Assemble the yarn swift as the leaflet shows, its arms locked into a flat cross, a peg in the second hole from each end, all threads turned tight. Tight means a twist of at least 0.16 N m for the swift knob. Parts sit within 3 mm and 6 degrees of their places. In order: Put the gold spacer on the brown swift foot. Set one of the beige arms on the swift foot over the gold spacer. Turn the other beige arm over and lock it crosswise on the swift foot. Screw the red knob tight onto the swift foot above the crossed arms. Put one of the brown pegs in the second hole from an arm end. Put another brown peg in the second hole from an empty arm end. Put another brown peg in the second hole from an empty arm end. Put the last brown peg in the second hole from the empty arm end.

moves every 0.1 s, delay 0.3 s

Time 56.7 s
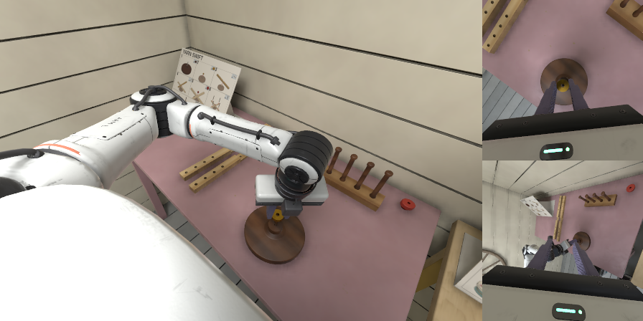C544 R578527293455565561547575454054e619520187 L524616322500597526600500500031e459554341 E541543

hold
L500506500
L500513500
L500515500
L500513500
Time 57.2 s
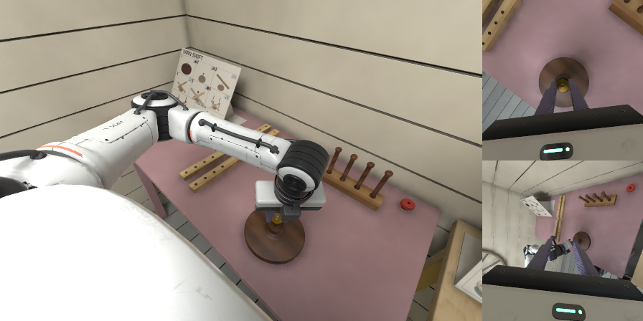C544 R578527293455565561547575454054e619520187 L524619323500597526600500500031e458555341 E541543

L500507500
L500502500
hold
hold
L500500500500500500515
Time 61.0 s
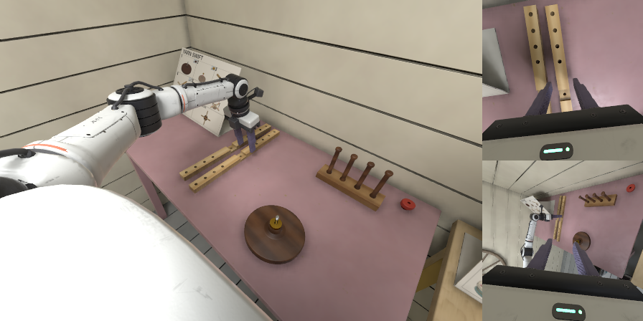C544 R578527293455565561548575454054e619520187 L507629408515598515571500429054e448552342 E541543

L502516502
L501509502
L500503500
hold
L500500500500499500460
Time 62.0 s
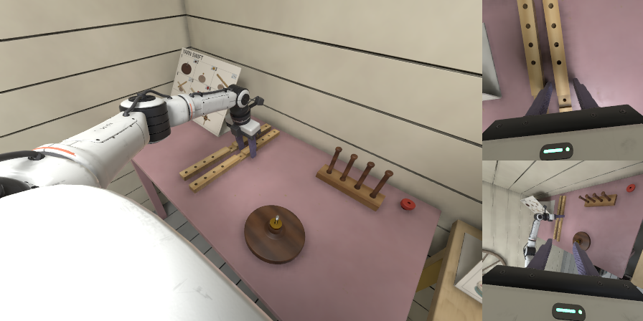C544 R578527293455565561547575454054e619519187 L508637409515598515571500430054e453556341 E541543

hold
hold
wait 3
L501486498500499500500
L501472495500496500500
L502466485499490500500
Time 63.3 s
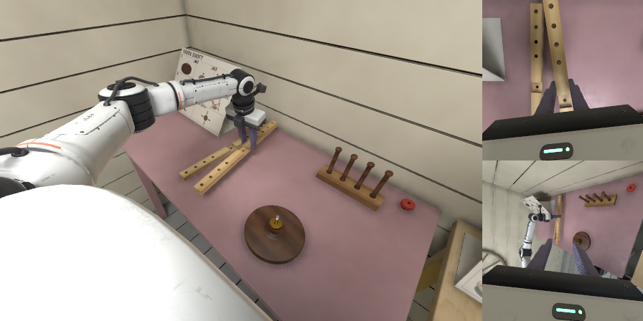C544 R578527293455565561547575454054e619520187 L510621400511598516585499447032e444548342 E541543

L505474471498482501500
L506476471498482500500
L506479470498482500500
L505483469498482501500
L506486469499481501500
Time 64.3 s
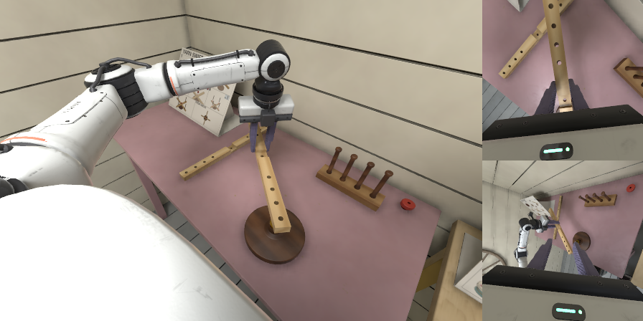C544 R578527293455565561547575454054e619520187 L516599367497599516599500517032e444541343 E541543

L507511465501482501500
L507515464501482501500
L507516465501482501500
L506515466501482500500
L505513471501484500500
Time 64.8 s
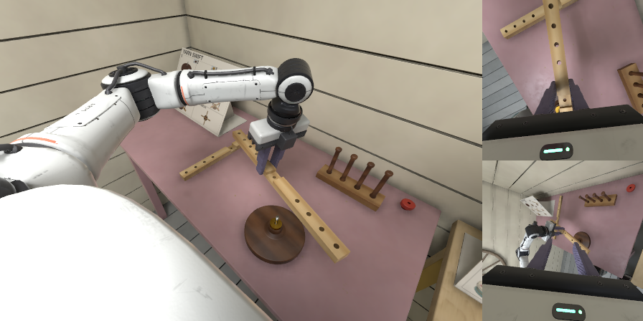C544 R578527293455565561547575454054e619520187 L519604347490598516586501551032e452545343 E541543

L504510477501488500500
L503505487500494500500
Le502498500
hold
hold
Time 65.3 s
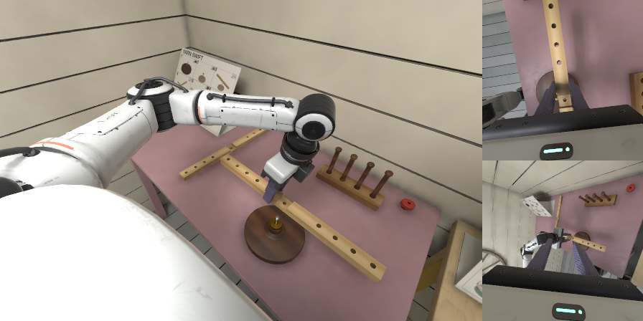C544 R578527293455565561547575454054e619520187 L522611334485598515571500571032e459550342 E541543

L496501495
L491503491
L489503490500500499500
L490504490
L495507494
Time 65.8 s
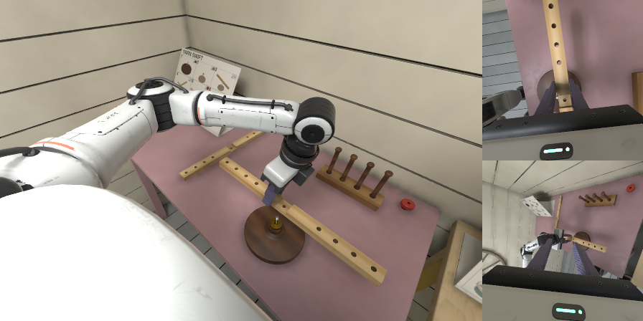C544 R578527293455565561547575454054e619520187 L520612332485598515571500571032e458550342 E541543

L499511498
L500513500
L500512500
L500507500
hold
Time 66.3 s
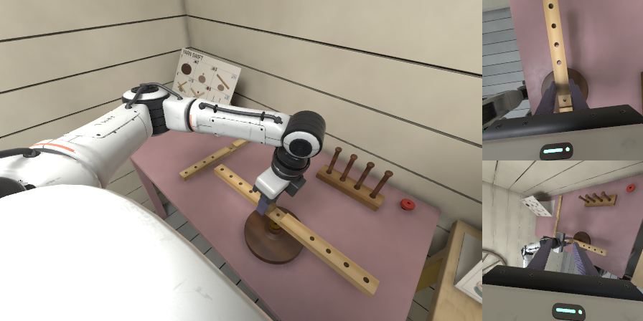C544 R578527293455565561547575454054e619520187 L517617329486598515571500571032e455552342 E541543

hold
hold
L500508500
L500515500
L500511500
hold
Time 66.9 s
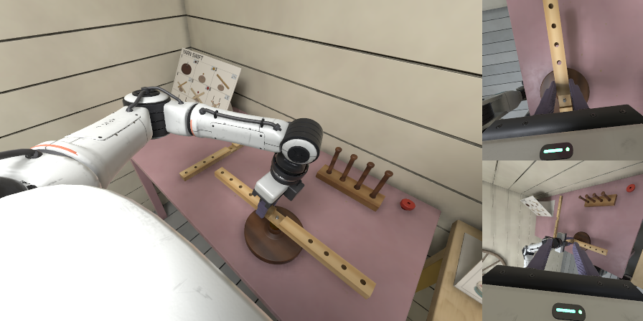C544 R578527293455565561547575454054e619520187 L517619329486598515571499571032e455554342 E541543

hold
L500500499500500500516
hold
hold
hold
hold
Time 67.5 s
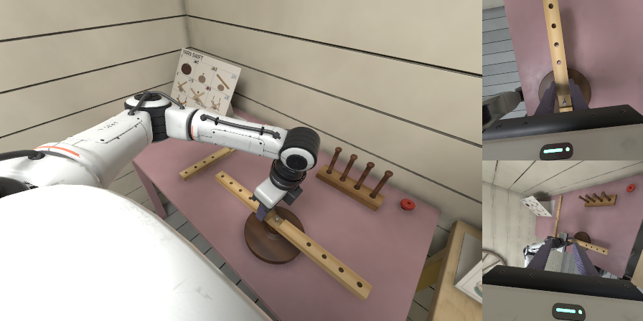C544 R578527293455565561547575454054e619520187 L517623329486598515571499571032e455555341 E541543

hold
L500498500500500500506
L501486499
L501473501500501500500e502486503
L496474512499508500500e490483504
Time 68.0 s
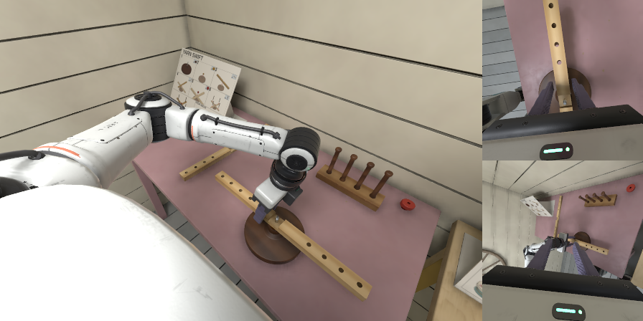C544 R578527293455565561547575454054e619520187 L517623329486598515571500571054e455555341 E541543

L489481525498515500500
L485487531498517499500
L485490533498518499500
L485493532498518500500
L485494532499518500500
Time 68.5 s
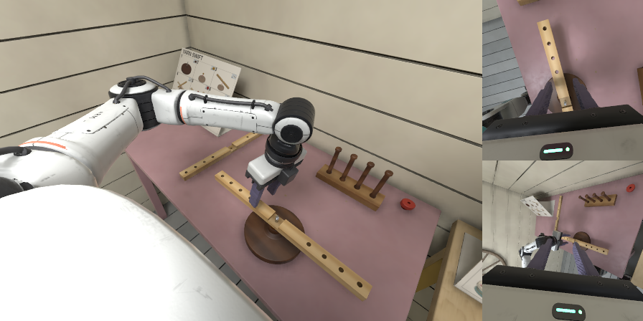C544 R578527293455565561547575454054e619520187 L514611338490598515583500556054e447548343 E541543

L486495532499519499500
L485497532499519499500
L485499532500519500500
L485501532500518500500
L485502531500518499500
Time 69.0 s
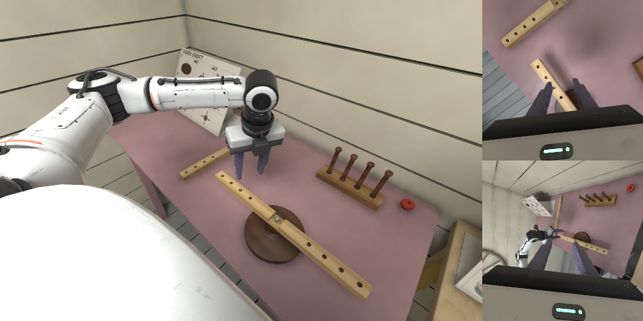C544 R578527293455565561547575454054e619520187 L505608356496599514597500524054e433545341 E541543

L486504531500519499500e484495495
L486506531501519499500
L486508530501518500500
L486510530501518500500
L486511531502519499500
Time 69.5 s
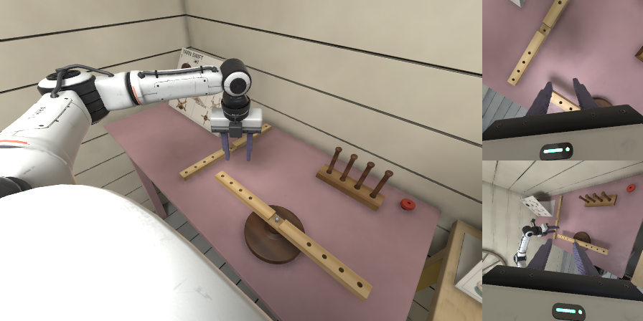C544 R578527293455565561547575454054e619520187 L497610373503599514599499488054e424543338 E541543

L486513530502519499500
L486514529502518499500
L486514530502518499500
L486514530503519500500
L487515528503518500500
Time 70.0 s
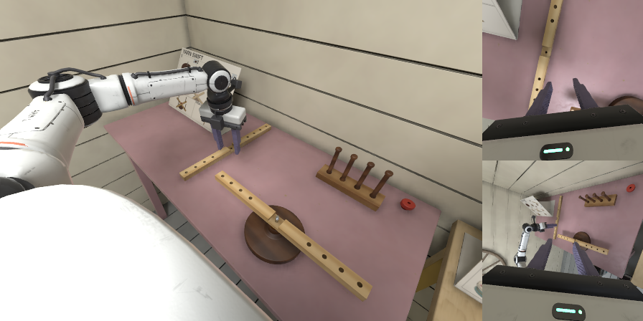C544 R578527293455565561547575454054e619520187 L489616390509599514589498454054e422545337 E541543

L489517526503516499500
L493520521502512499500
L497522514502507500500
L500514507
hold
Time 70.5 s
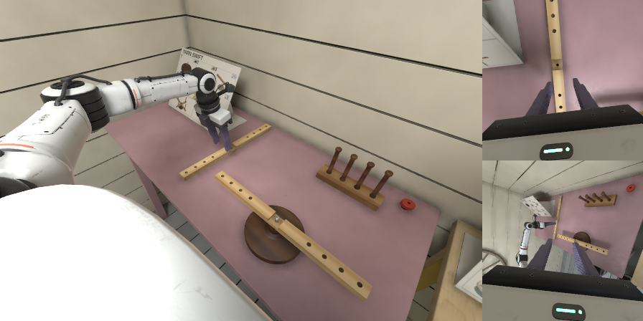C544 R578527293455565561547575454054e619520187 L483624404515598514572499430054e424547338 E541543

hold
hold
L501508502
L502516503
L503518502e508504502
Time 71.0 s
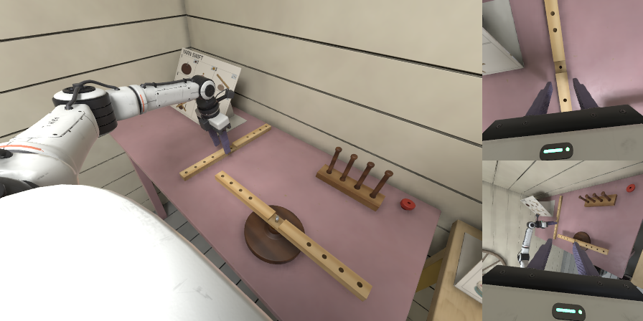C544 R578527293455565561548575454054e619520187 L483629406515598514569500427054e427550338 E541543

L503516502
L501509502
hold
hold
L500500500500501500460
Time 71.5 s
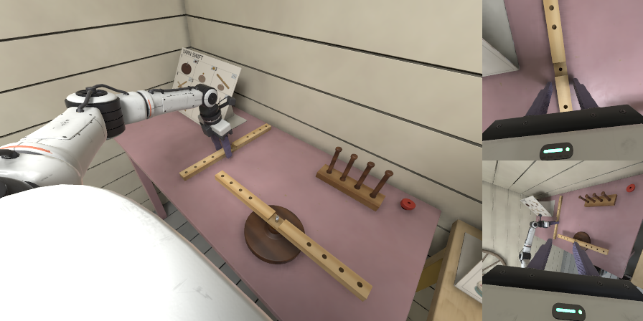C544 R578527293455565561547575454054e619519187 L484637408515598514569500427054e431552339 E541543

L500500500500501500460
L501500499500500500460
L500500499500500500460
L500500500500500500490
L500500500500500500490
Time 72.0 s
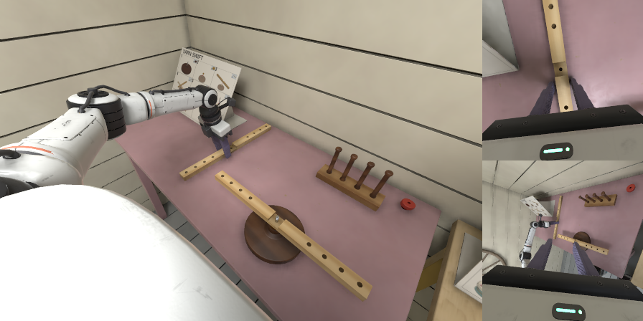C544 R578527293455565561547575454054e619519187 L484637408515598514568500427033e431552339 E541543

L500500500500500500490
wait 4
L501486499
L504472496498499498500
L512461488495499494500
L519457478493499490500
L523457473492499487500
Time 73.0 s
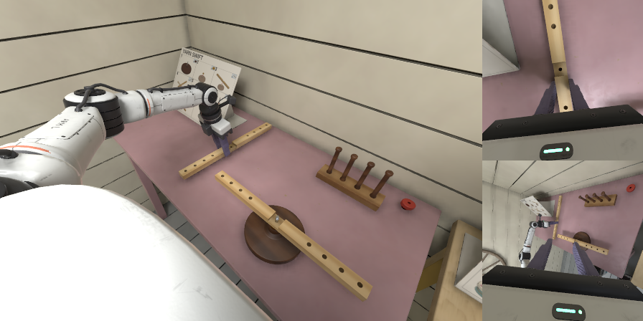C544 R578527293455565561547575454054e619519187 L485631407516598513569498427032e430550339 E541543

L524458472491499487500
L525458471490498487500
L525457471489498487500e491490497
L525457471490499487500
L525458471490499487500
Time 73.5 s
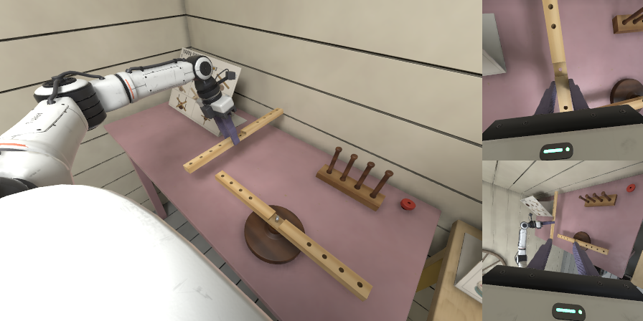C544 R578527293455565561547575454054e619520187 L497608392537593499568473432032e422545337 E541543

L527459470489499487500
L527460469489499486500
L528463467489499486500
L529465465488499487500
L530468463488500487500
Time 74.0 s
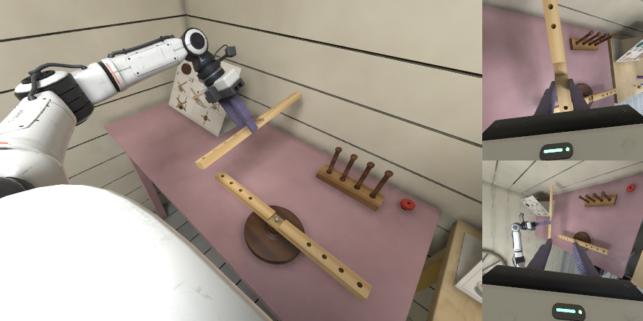C544 R578527293455565561547575454054e619520187 L511585376558579483559444442032e418542335 E541543

L531471462489500486500e494500497
L532476461488500486500e496500498
L534481460488500487500
L535488459489500487500
L534492458489500487500
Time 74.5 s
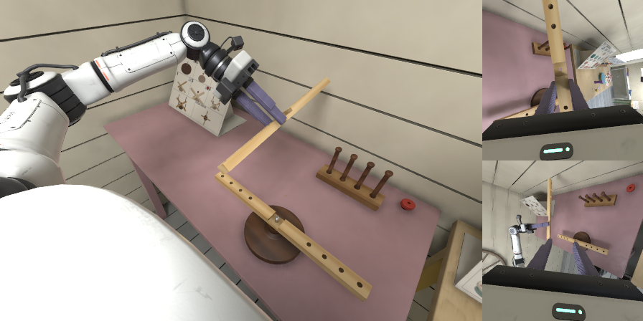C544 R578527293455565561547575454054e619520187 L528568355576557468542420458032e416542334 E541543

L534494458489500488500
L533496459489500488500
L528497465491501490500
L521498474494501493500
L511498486497500496500
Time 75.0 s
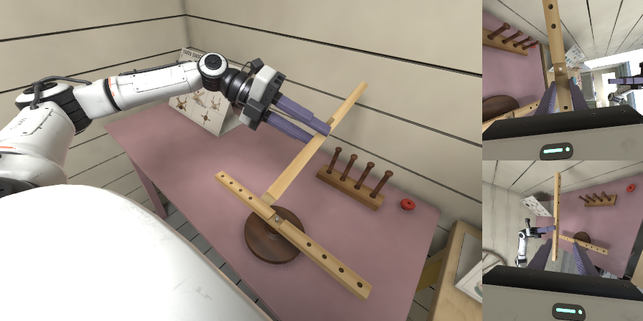C544 R578527293455565561547575454054e619520187 L547564332586530459522405477032e418549335 E541543

L503499496499500498500e502499501
L500500500
hold
hold
B500500506
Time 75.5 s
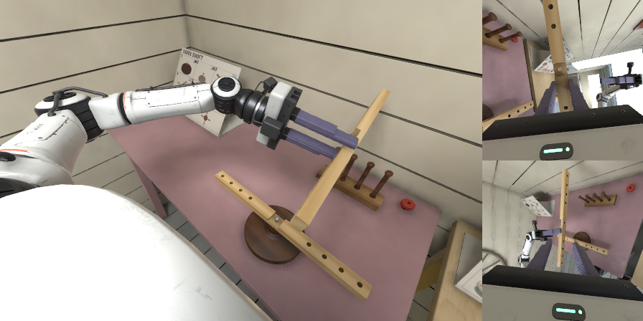C544 R578527293455565561547575454054e619520187 L553563325588521457515403483032e421552335 E541543

B500500516
B500500527
R499500501 B500500537
L499499501 B500500547
B500500555
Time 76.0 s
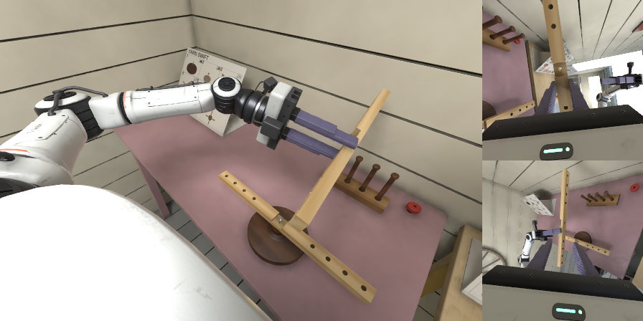C544 R578527293455565561547575454054e619520187 L553563325588521457515403483032e421552335 E541543

L499500500 B500500562
R499500500 L499500500 B500500568
B500500573
B500500575
B500500576
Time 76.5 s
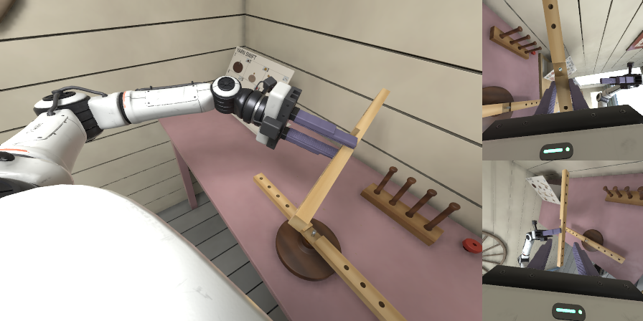C544 R577527293455565561547575454054e619519187 L553563325588521457515403483032e420552335 E541543

B500500576
B500500573
B500500569
B500500564
B500500557
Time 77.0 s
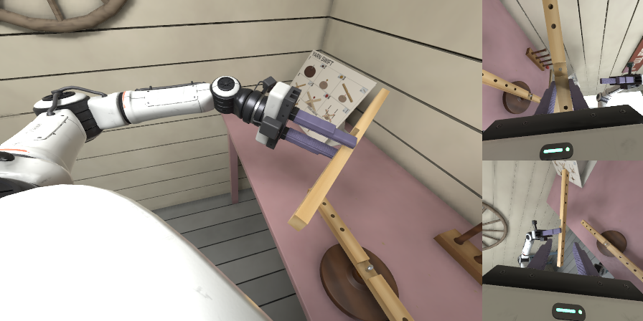C544 R577527293455565561548575454054e619519187 L553563325588521457515403483032e421551335 E541543

B500500549
B500500539
B500500529
L501499499 B500500519
R501500499
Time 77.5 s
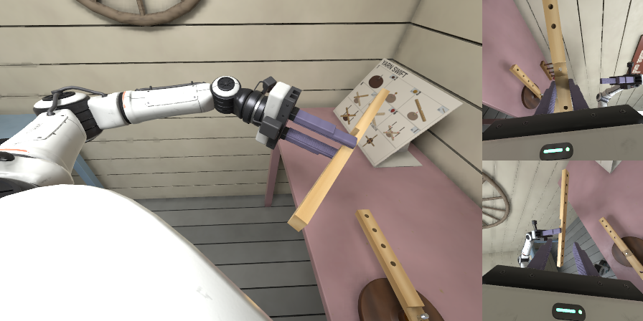C544 R577527293455565561548575454054e619519187 L553563325588521457515403483032e421551335 E541543

L501500499
L501500499
hold
hold
R508500503502498504500 L506487493
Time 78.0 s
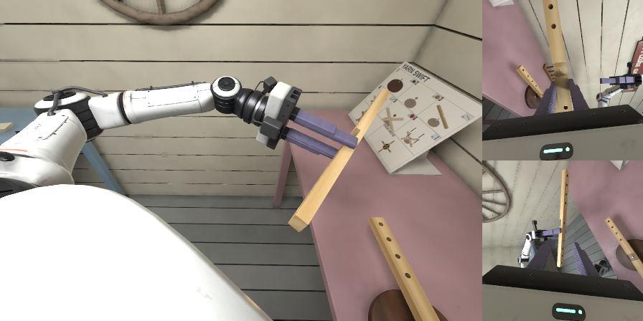C544 R578527293455565561547575454054e619520187 L553563325588521457515403483032e421552335 E541543

R518499505504496507500 L512473485
R526499506506495510500 L517463478
R529498508508494512500 L520458476500500499500
R531498509508493513500 L522457473498500497500
R530498509508494513500 L523459471495501494500e522490508
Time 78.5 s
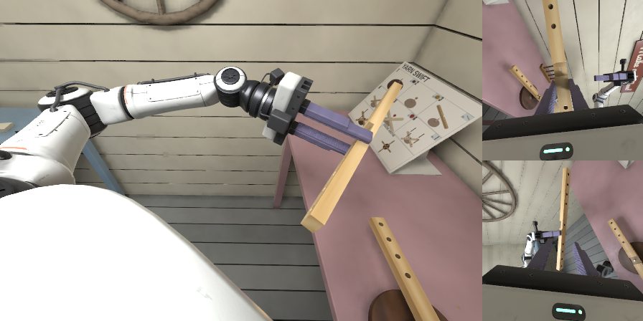C544 R584527295446557562542582461054e620525188 L557553319588522457516403483032e424548337 E541543

R525498508507496511500 L523466471492501490500
R518498506505497507500 L523474471489501487500
R510499503503498504500 L520484475487502486500
L516490479487502486500
L514493481487502486500
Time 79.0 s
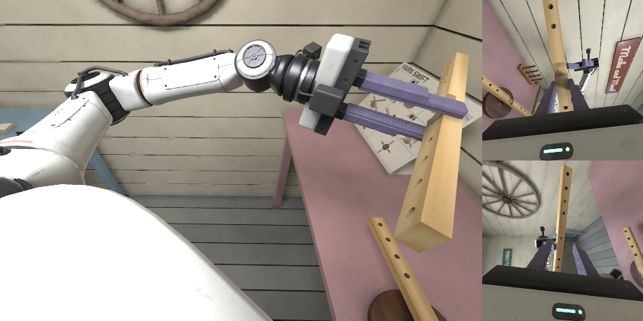C544 R599526299430535562527594477054e620534195 L570534303589505455502400494032e437547341 E541543

L513494481487502487500
L512495485489501489500
L509496489492501491500
L504498494496501495500
hold
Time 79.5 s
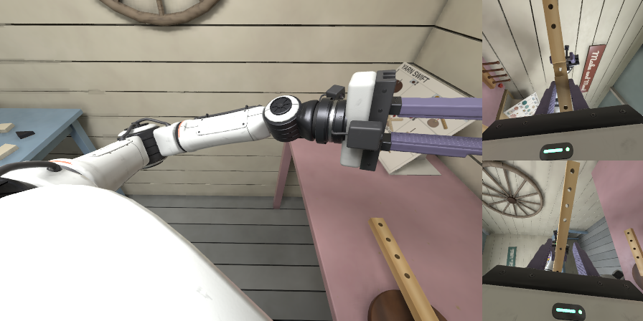C544 R600526300429534562525594478054e620534195 L579530293584472454478404519032e452574334 E541543

L500500499500500500500
hold
R499501501
R493503506500500499500
R487506512499501499500
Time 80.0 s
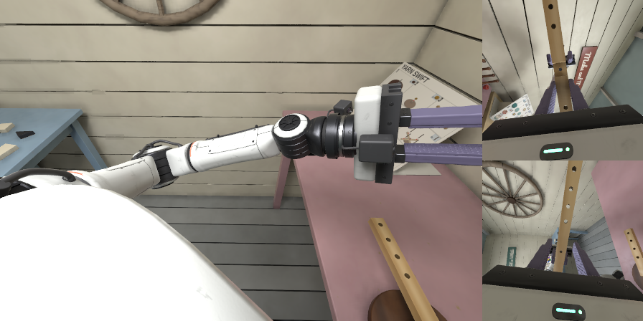C544 R600526300429534562525594478054e620534195 L580529291583467455474406523032e454579331 E541543

R484508514
R484508514
R486507512
R489505510
R493503506
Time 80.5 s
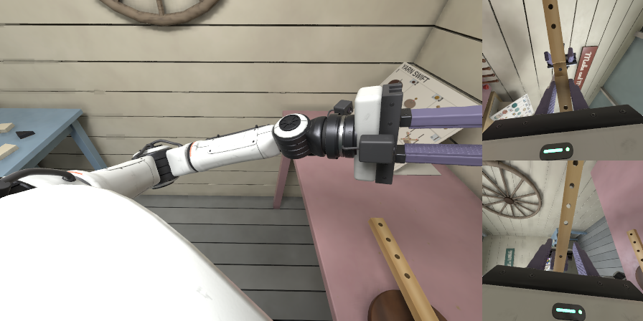C544 R593529305430535562526594477054e620535198 L580529291583467455474406522032e455579331 E541543

hold
R500500500
R500500500500500500460
R500500500500500500460
R500500500500500500460
hold
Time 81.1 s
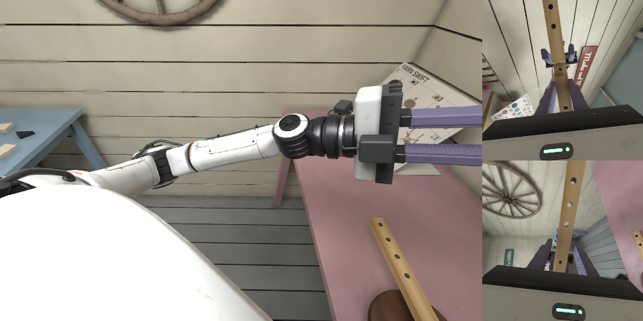C544 R590531308430535562526594477054e620536199 L580529291583467455474406522032e454579331 E541543

hold
R500500500500500500464
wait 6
E493500
E473501
E443501
E411502
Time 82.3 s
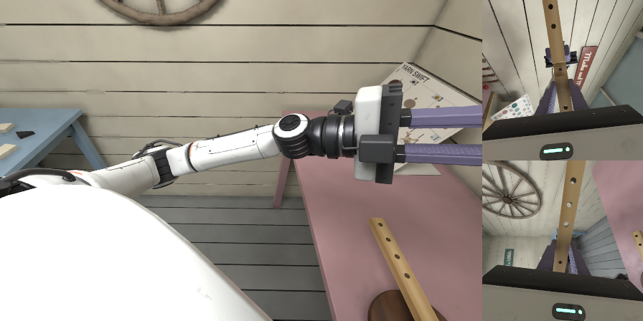C544 R590531309430535562526594477031e620536200 L580529291583467455474406522032e454579331 E541543

E383503
E364504
E355504
E356503
E369503
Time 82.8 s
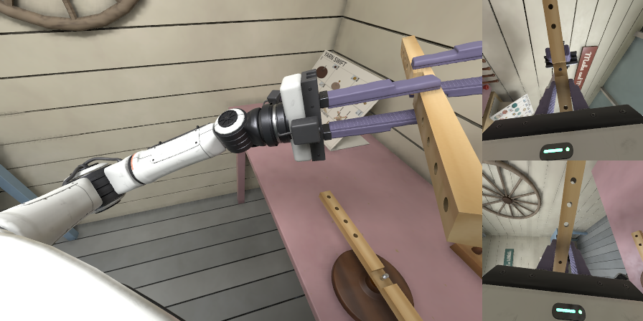C545 R551531338411535528533594489031e622536250 L548529318594467492467406510032e418579303 E517544

E392502
E423502
hold
hold
hold
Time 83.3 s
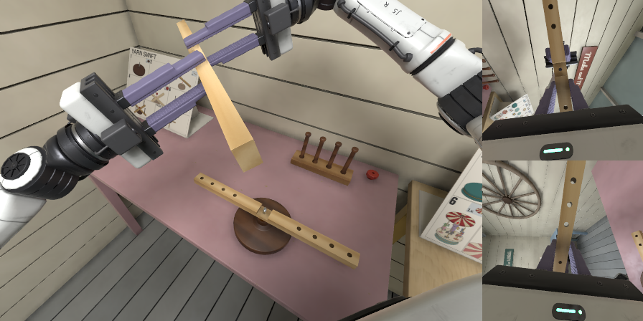C545 R467530344414535463532594514031e579536325 L479529327576467556469406486032e390579231 E476545

hold
hold
hold
hold
L500500500500500500522
hold
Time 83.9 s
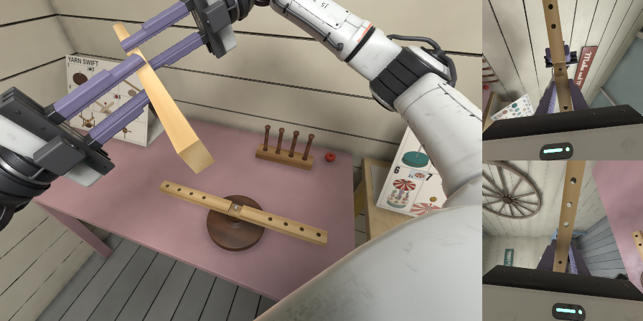C546 R456530340418535454531594517031e569535332 L469529325570467564470406483032e391579219 E470545

hold
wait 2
R501499500500500500500
R503500501500500499500 L497501497
R509502503500500497500 L489505490
R514506504499501495500 L483507484499500501526
